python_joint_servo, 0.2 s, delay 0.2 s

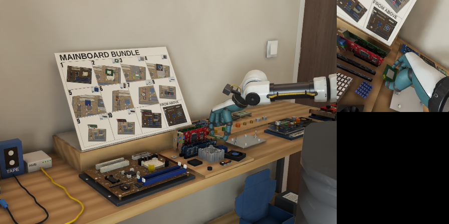R joints -9 57 94 37 -47 45, 432 -544 40, 9 13 -99, 86 -51 1, 30, tips 15 15 124, 15 74 125, 6 45 63, -10 42 56, -22 42 51. Torso joints 383. Base. Camera 156 618 432, 36 -90 -26, -93 -37 1
arm.servo_j([-0.155, 0.986, 1.635, 0.646, -0.823, 0.788])
arm.gripper.move(0.030)
arm.move_thumb(0.015, 0.015, 0.124)
arm.move_index(0.015, 0.074, 0.125)
arm.move_middle(0.006, 0.045, 0.063)
arm.move_ring(-0.010, 0.042, 0.056)
arm.move_little(-0.022, 0.042, 0.051)
torso.move(0.383)
base.move(0.000, 0.000, 0.000)

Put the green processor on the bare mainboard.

arm.servo_j([-0.190, 1.082, 1.746, 0.651, -0.874, 0.908])
arm.gripper.move(0.014)
arm.move_thumb(0.015, 0.027, 0.123)
arm.move_index(0.016, 0.062, 0.123)
arm.move_middle(0.006, 0.045, 0.062)
arm.move_ring(-0.010, 0.043, 0.056)
arm.move_little(-0.021, 0.041, 0.051)
